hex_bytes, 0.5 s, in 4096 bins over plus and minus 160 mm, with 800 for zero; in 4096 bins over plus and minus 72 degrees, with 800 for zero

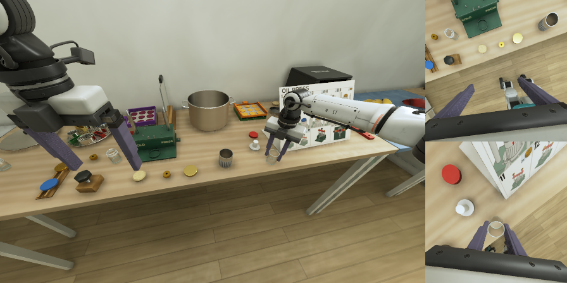R 267 457 428, 0 100 0, 79 0 -61, 43. L -240 247 206, 0 100 0, 100 0 0, 128. Base. Head 0 41. Camera 499, 0 66 75, 100 0 0

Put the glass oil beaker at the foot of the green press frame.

80180061A800800800AF8800800800800800800000800800800800800
